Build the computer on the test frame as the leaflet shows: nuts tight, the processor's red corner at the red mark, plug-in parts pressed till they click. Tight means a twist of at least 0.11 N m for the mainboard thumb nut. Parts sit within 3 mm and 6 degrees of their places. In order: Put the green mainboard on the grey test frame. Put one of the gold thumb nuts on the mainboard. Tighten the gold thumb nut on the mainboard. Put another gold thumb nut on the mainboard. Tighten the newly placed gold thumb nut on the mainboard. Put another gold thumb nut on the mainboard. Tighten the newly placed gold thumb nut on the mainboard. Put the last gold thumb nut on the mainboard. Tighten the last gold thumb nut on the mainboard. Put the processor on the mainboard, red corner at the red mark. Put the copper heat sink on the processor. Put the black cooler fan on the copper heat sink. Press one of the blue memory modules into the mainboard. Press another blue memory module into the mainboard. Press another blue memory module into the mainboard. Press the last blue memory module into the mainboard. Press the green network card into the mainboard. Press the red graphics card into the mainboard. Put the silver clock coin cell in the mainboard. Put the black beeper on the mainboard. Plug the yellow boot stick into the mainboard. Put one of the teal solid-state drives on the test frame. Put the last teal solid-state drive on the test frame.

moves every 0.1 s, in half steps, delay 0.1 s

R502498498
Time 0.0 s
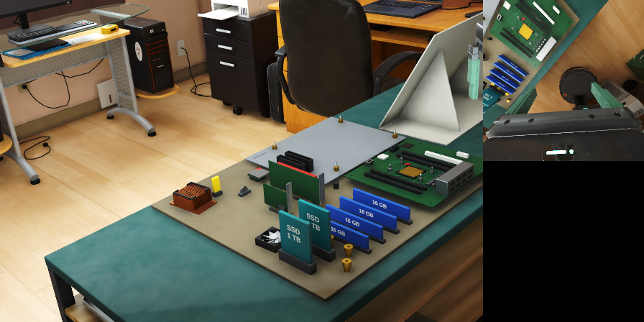C526 R607608518500600500600500499110e636515437

B502500503
R500500498 B506499512
B513498523
B520498535
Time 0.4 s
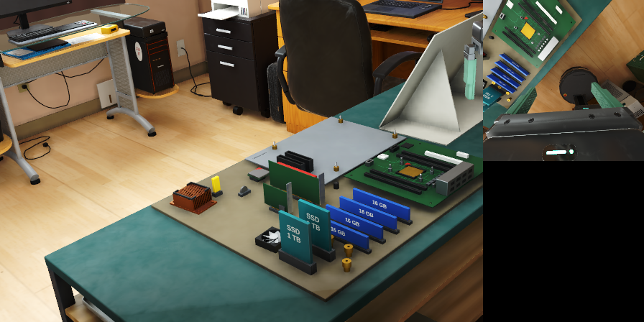C526 R604608518500600500600500501110e636515438

B526497545
B530497554
B534497562
B538497568
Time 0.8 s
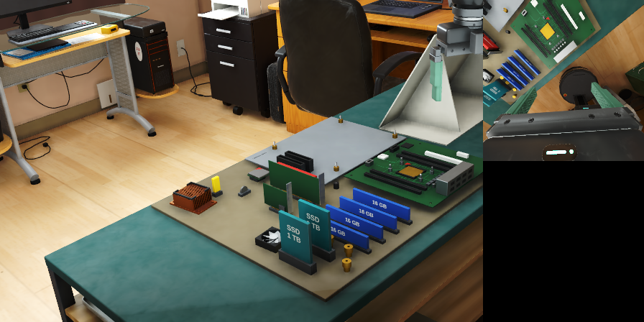C526 R589608522500600500599500516110e632515446

B541496573
B543496576
B543497577
B543497576
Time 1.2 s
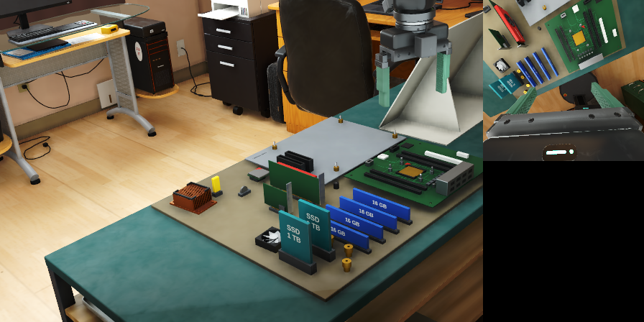C526 R564608524500600500593500538110e623515459

B541497573
B538497568
B535497562
R502498498 B531497555
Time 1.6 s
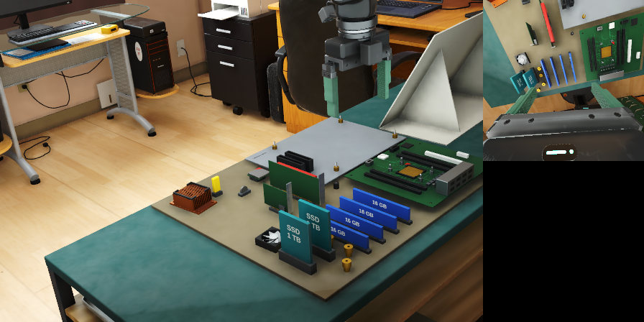C526 R539608520500600500582500557110e611515470

B526497546
B520498536
B513498525
B507499513
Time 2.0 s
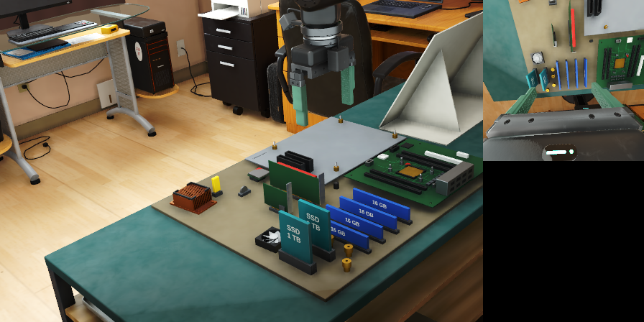C526 R525608515500600500574500567110e602515475

hold
hold
hold
hold
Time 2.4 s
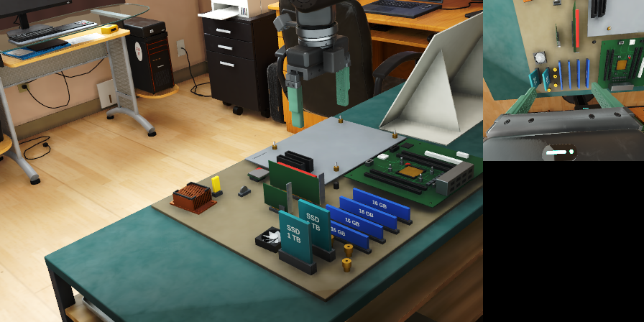C526 R524608514500600500573500568110e601515476

R513506504500508500460
R529512509500518500460
R552524517500530500460
R573534525500544500500
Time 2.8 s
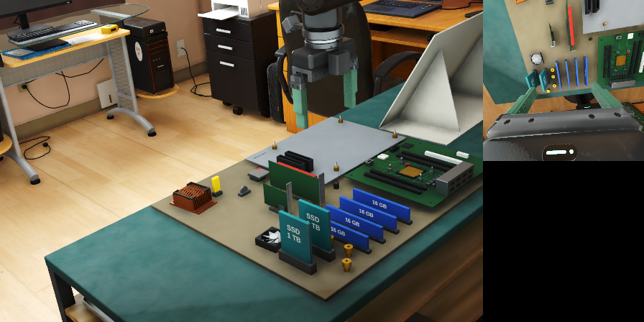C526 R528610516500600500579500561110e602515476

R586542529500552500460
R592544532500556500460
R592546532500558500474
R592546532502558500500
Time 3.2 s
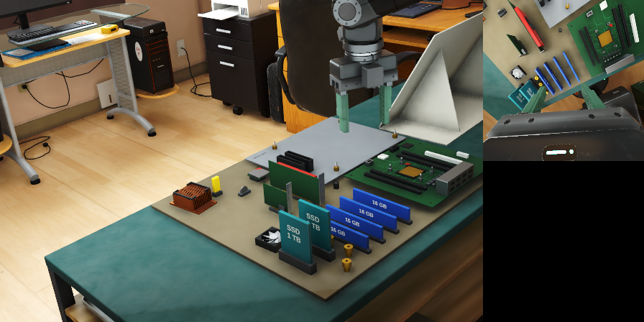C526 R547619522500600499597500524069e610513476

R592546532502558498500
R592546532500558498500
R592546532500558500500
R592546532500558500500
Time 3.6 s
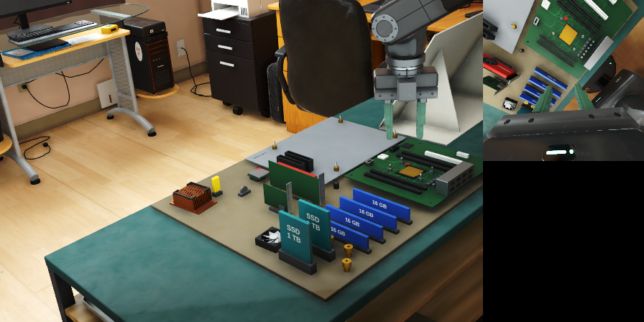C526 R567630530500600499598500480044e614513477

R592546532500558498500
R588544531502556498500
R573538527502552498500
R555532520500544498500
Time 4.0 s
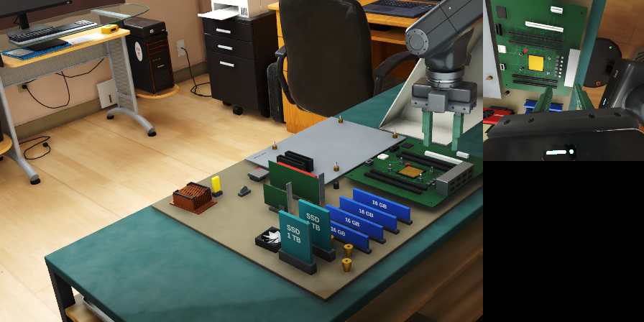C526 R586640536499600500580500440044e615513481

R542536515500528498500
R532542512502514500500
R519538507
R508530501
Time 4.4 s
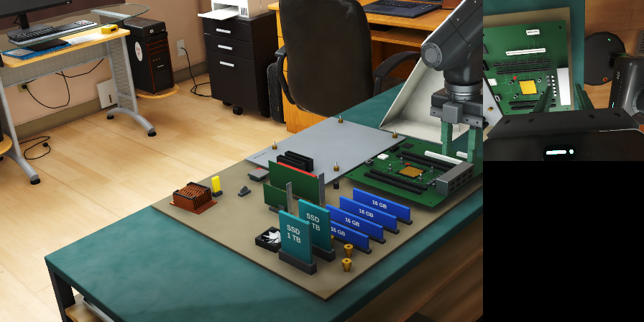C526 R595649540499600500567500426044e612514488

R500518500
hold
hold
R502498498
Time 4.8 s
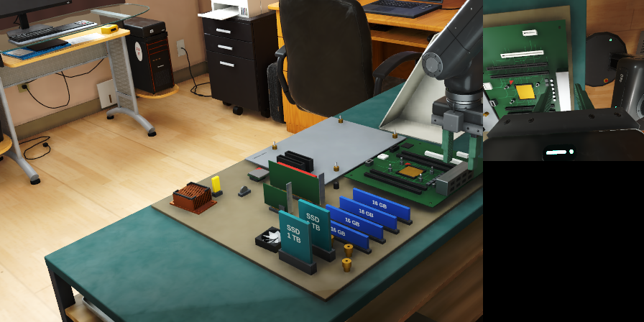C526 R595652540500600500567500426044e610515492

hold
hold
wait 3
R498510498
R498522498
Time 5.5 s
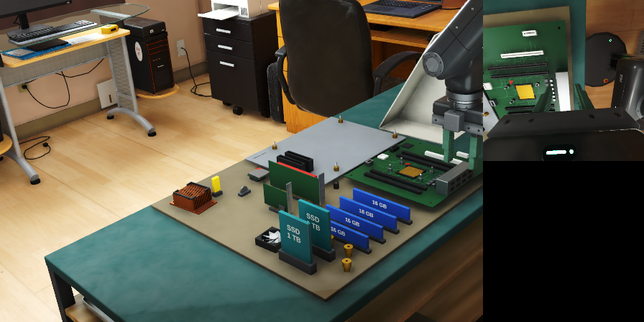C526 R595652540500600500567500426044e610515492

R498530500
R498532500
R498522500
R500510500
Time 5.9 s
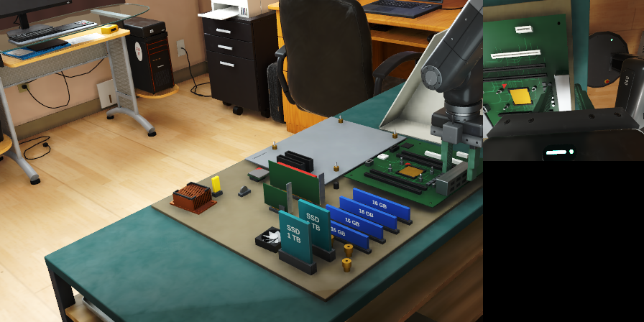C526 R595659540500600500567500426044e606518497

hold
hold
R500500500500500500460
R500500500500500500460
R500500500500500500460
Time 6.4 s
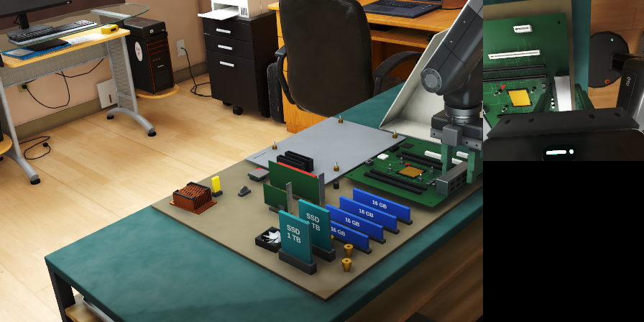C526 R595659540500600500567500426044e605518499

R500498498
R500498498500500500460
hold
hold
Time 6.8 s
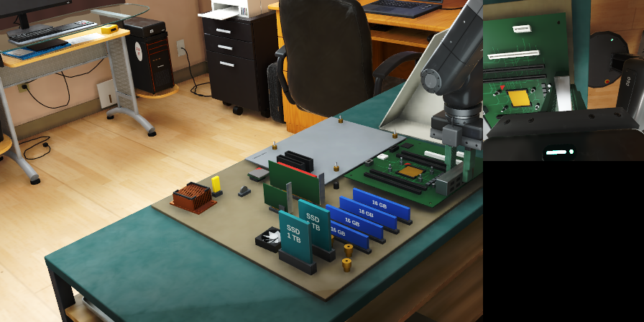C526 R595659540500600500567500426026e605518499

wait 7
R500496498
hold
hold
hold
R500484502
R495470505
R482460521
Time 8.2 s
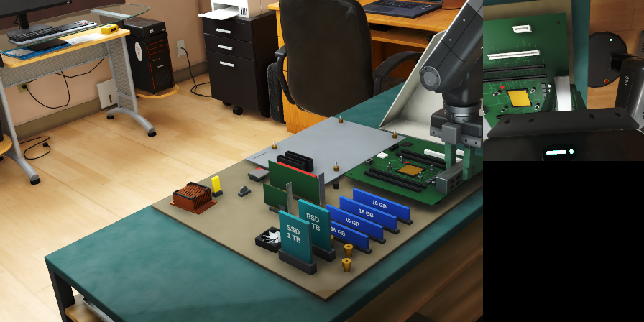C526 R595657540500600499567499426026e605518498

R467456541
R448468564
R436482578
R431490583
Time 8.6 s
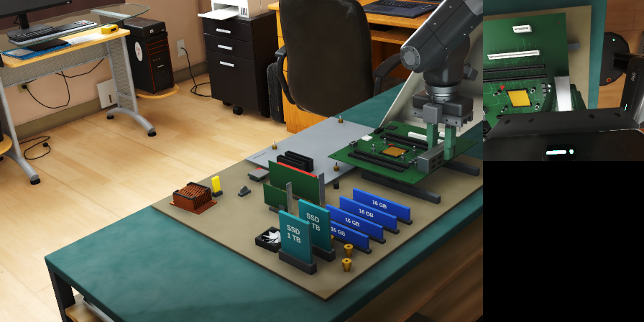C526 R586650551501600499567499426026e605518497

R433488584
R433488584502500502500
R433488582
R433488582
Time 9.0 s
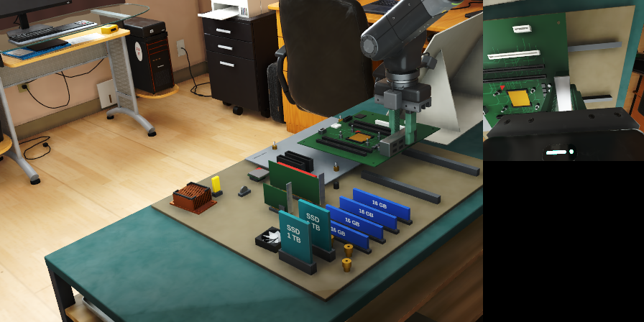C526 R571649570501600498567498426026e597524508

R435490580
R446504568
R459516550502500500500
R477524526
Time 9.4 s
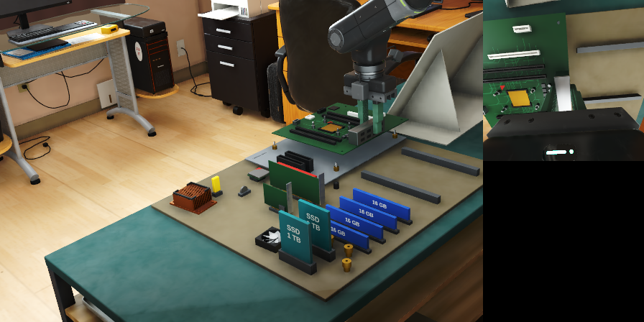C526 R558649586501600498567498426026e588532519

R490524508
R498512500
R500502498
R502496498504500503500
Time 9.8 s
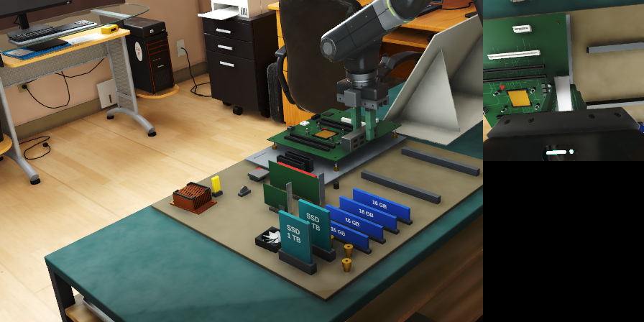C526 R555654588501600498567498426026e584537524

hold
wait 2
R500496500502500502500
hold
hold
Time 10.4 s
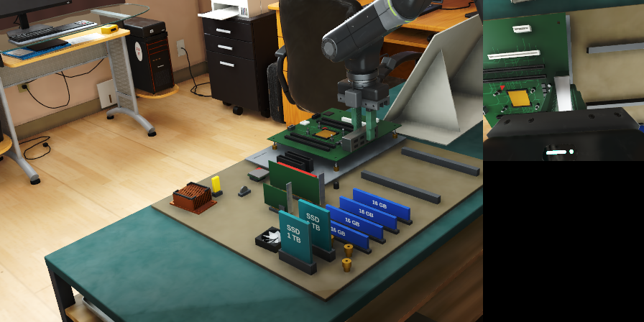C526 R555654588501600499567499426026e585536523

hold
R500504498
R500510498
R500512498
R500512500
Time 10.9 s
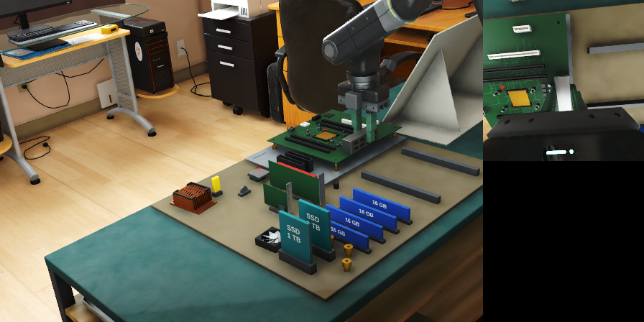C526 R555656588501600499567499426026e584537524

R500512498
R500510498
hold
hold
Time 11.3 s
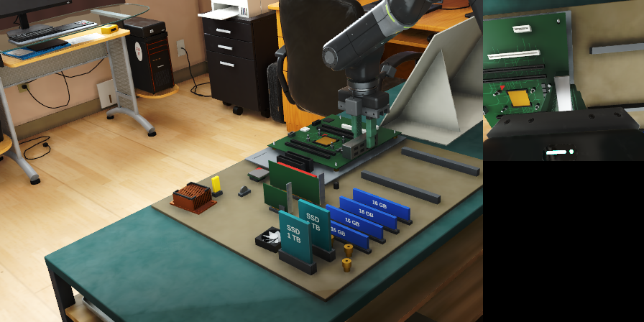C526 R555659588500600500567500426026e583538525

hold
R502500498498500500514
hold
hold
hold
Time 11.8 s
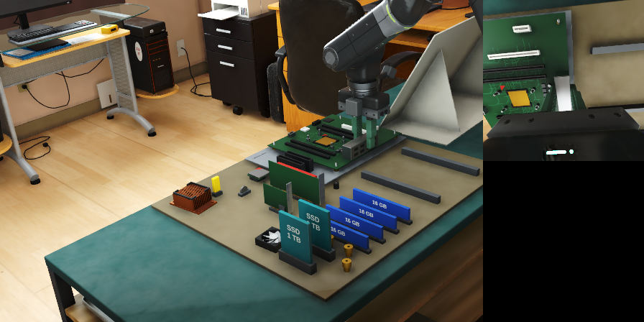C526 R555659588500600499567500426026e583538526

R500500498
hold
hold
hold
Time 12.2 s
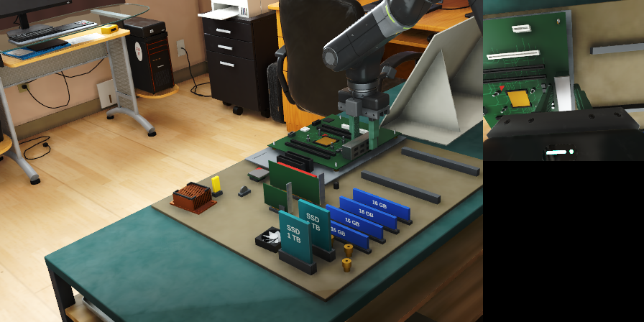C526 R555659588500600499567499426040e583539526

R502486498
R500470498
R499448492
R497436483500498500500
R494448475500490500500
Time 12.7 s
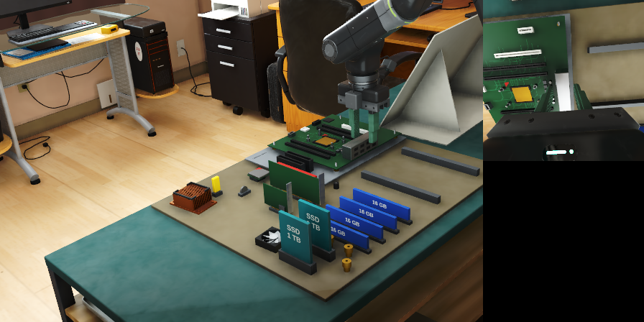C526 R555653588500600499567499426040e585536523

R492472464500480500487
R489484445500468500500
R484488426500458500500
R479490411500450500500
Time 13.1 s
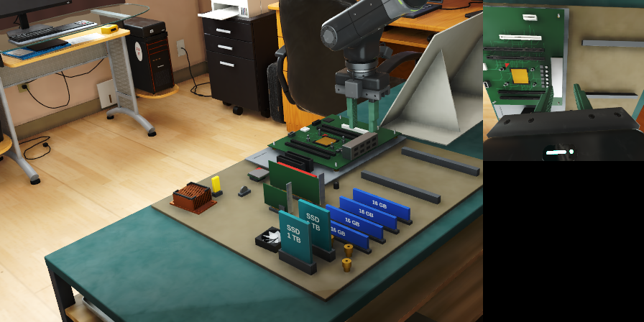C526 R553646580500600499578499437040e587530515

R476490403500446500500
R475488398500444500500
R475488396500444500500
R477490399498446500500
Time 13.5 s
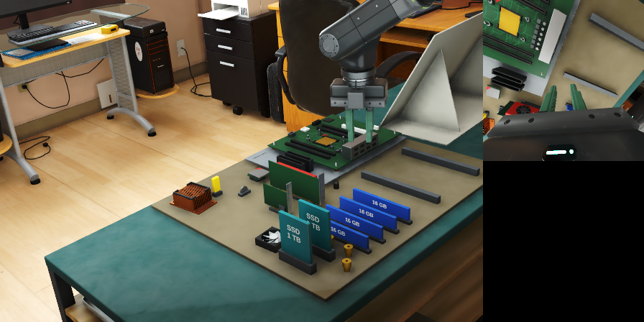C526 R548643559501600500596499473027e588524502

R477490399498446500500
R477490399498446502500
R477490399498444502500
R475490398500444500500
